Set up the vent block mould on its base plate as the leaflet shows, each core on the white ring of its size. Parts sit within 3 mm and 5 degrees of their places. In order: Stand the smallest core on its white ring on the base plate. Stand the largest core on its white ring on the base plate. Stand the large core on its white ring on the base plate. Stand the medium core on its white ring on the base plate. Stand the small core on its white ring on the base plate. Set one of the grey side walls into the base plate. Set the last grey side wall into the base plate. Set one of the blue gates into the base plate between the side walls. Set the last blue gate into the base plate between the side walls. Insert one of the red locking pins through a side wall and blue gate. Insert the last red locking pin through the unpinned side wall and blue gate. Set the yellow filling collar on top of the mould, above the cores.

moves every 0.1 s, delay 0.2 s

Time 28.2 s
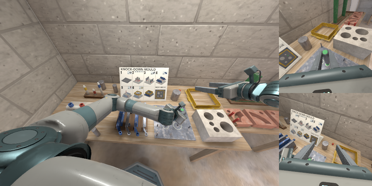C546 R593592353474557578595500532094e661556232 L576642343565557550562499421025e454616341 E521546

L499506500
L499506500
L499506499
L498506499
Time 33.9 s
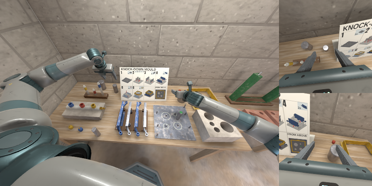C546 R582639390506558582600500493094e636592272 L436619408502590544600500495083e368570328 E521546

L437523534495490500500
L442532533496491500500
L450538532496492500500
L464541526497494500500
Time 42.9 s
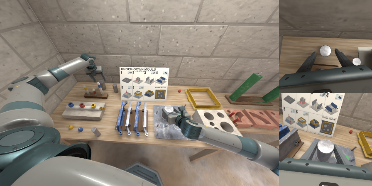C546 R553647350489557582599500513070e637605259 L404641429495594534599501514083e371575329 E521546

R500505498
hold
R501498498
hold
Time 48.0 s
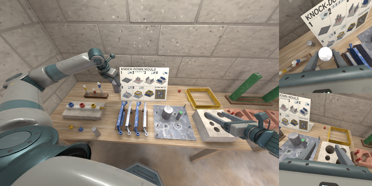C546 R614623324494557582600500507084e662565199 L457617385516594530587501452058e371571331 E521546

L564508464500492499500
L564508463
L564506462499499499500
L564501460500506499500e564507529
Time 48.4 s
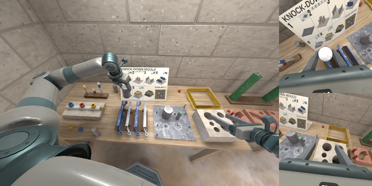C546 R618624322495557582600500506084e662564195 L477618373515594531589501455058e386577342 E521546

L564498459500512499500e562498527
L564494458500517499500e561489525
L564494458500519500500e562484524
L565493460500520500500e565486520
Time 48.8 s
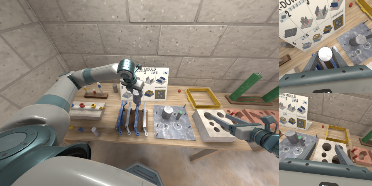C546 R618625322495558582600500506084e662564195 L498620361516594531588500453058e406581351 E521546

L566493462500520500500
L567494464500519499500
L567495466500518499500
L568497468500517499500
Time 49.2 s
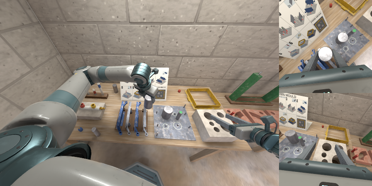C546 R618625322495557582600500506084e662564195 L518619349522594527577500436058e426577358 E521546

L569499469500517499500
L569504470500516499500
L568509472500515499500
L565517474500514499500
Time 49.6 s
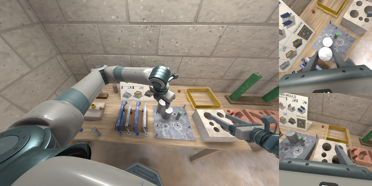C546 R618625322495558582600500506084e662564195 L540619339527594522563500422058e448577360 E521546

L561527477500512499500e553517485
L550539481500510499500e541526483
L538548485501507499500
L523547490501505499500
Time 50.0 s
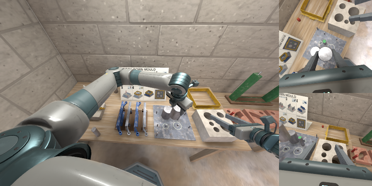C546 R618625322495557582600500506084e661564195 L561624331530594517550500413058e467579357 E521546

L511540494
L503526498
L499514499
hold
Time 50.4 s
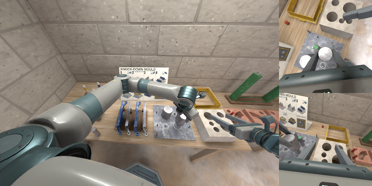C546 R618625322495557582600500506084e661564195 L571639327531594516544500410058e474588352 E521546

hold
hold
hold
hold
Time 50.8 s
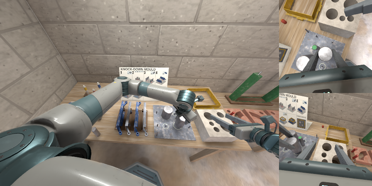C546 R618624322495557582600500506084e661564195 L572643327531594515544500410058e474590351 E521546

hold
L498498500500500500500
R497498500 L497498500
hold
L497497500
R498499499
hold
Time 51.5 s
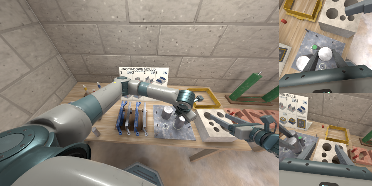C546 R618624322495557582600500506084e661564196 L571643328531594515544500410058e473590351 E521546

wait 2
L498498499
L498499500
L498500500
L499502500
L499503499
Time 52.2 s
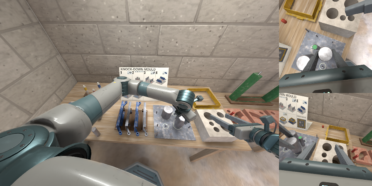C546 R618625322495557582600500506084e661564196 L571643328531594515544500410058e473590352 E521546

L499504499
L499504499
L498505499
L498505500
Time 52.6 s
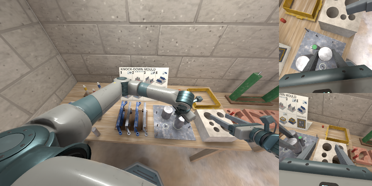C546 R618625322495557582600500506084e661564196 L571644328531594515544500410058e473591351 E521546

L498505500
L499504500
L499504499
L499504499
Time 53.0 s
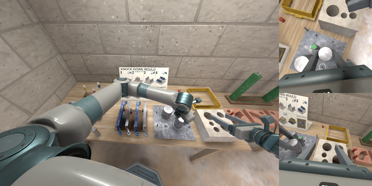C546 R618625322495557582600500506084e661564196 L571647328531594515544500410058e472592351 E521546

L498505499
L498505499
L498505499
L499503499
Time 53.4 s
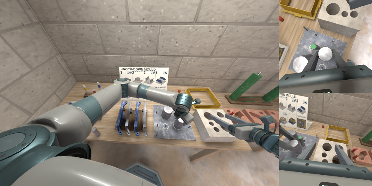C546 R618625322495557582600500506084e661564196 L571649328531594515544500410058e472594350 E521546

L499502499
L499497499
hold
hold
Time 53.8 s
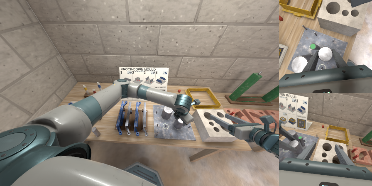C546 R618624322495557582600500506084e661564196 L571651328531594515544500410058e472594350 E521546

hold
hold
hold
L498497499500500500515
L499499500
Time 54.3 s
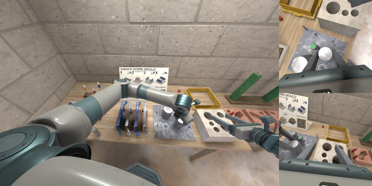C546 R618625322495557582600500506084e661564196 L571650328531594515544500410058e472594350 E521546

hold
L499496500
L499487499
L498471500501499499500
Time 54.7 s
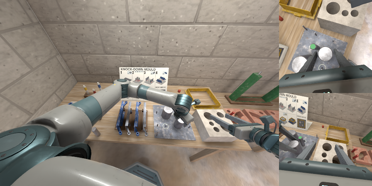C546 R618624322495557582600500506084e661564196 L571650328531594515544500410073e472594351 E521546

L496457502501498498500
L489449510502496496500
L478448521503494494500
L467454532505492491500
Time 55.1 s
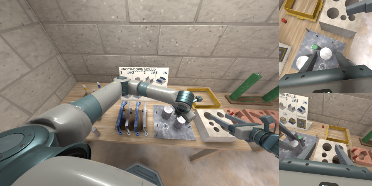C546 R618625322495557582600500506084e661564196 L571642328532593516545500411073e473590352 E521546

L457463541506490489500e442490514
L452472547508489488500e433498510
L449480549509488487500
L448486551509487487500
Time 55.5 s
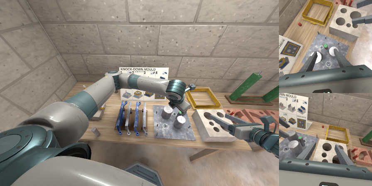C546 R618625322495557582600500506084e661564196 L561628338539589524552500415073e462584357 E521546

L447490551510486487500
L447493552511486487500
L446495552512486488500
L445496552512487488500
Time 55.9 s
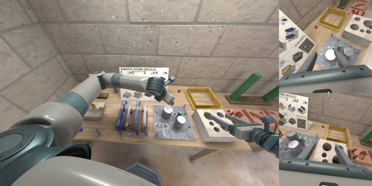C546 R618625322495557582600500506084e662564196 L546624354546580538564500423073e439585358 E521546

L445497552512488489500
L445498551511489490500
L446500550510489491500
L450501545509491493500
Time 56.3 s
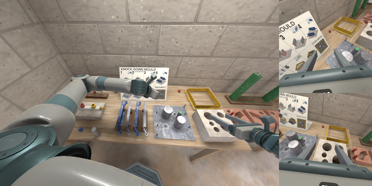C546 R618625322495557582600500506084e662564195 L529623371549568554574500433073e416587353 E521546

L458504538507493495500
L470505526
L483504515
L492502506501499499500
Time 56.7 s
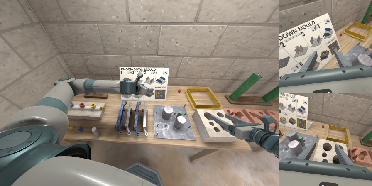C546 R618625322495557582600500506084e662564196 L515623385549559564580500440073e399588346 E521546

hold
L498500500
hold
hold
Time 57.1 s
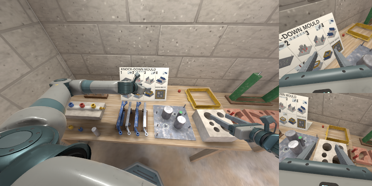C546 R618625322495557582600500506084e662564196 L512624387548558566581500441073e394588343 E521546

R499498499
R499495499e500497502 L499495499e502500500
R499489499e500491502 L499489499e502493500
R499481499e500483502 L500480499e502485500
R499472499e500476501 L500472499e502476501
R499467499e500472501 L499467499e502471501
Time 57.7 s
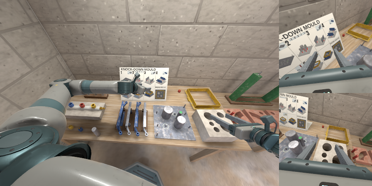C546 R618624322495557582600500506084e662564195 L512624387548558566581500441073e394588343 E521546

R499467499e500471501 L499467499e501470501
R499467500e500471502 L499467499e501470501
R499470500e500472502 L499471499e501472501
R499472500e500474502 L499473499e501474501
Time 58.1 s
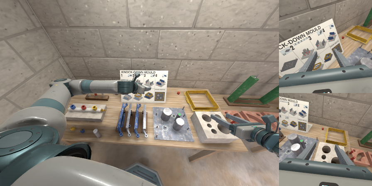C546 R618623322495557582600500506084e662563195 L512623387548558566581500441073e394588343 E521546

R499474499e500476502 L499475499e501475500
R499473499e500475501 L499473499e501474500
R499472499e500474501 L499472499e501473500
R499472499e500473502 L499472499e501473500
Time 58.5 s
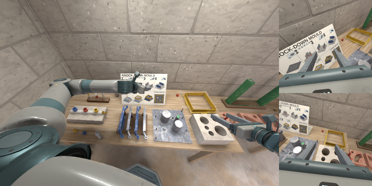C546 R618622322495557582600500506084e662563195 L512623387548558566581500441073e394587343 E521546

R499472499e500473502 L499472499e502473501
R499473499e500475502 L499473500e502474501
R499474499e500476502 L499474500e502475501
R499476499e500477502 L499475499e501476500
